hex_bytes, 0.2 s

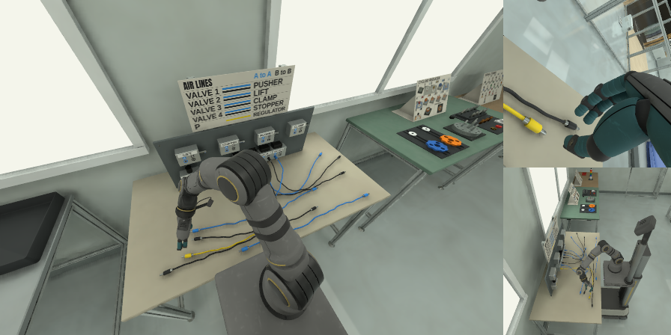R -249 638 242, -27 96 -1, -2 -1 -100, 23, tips 13 22 104, 20 57 106, 6 57 105. Base. Camera 759, 0 72 70, 100 0 0

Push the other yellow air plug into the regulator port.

86283D9C573C7D771AB77800800800800800800800800800800800800
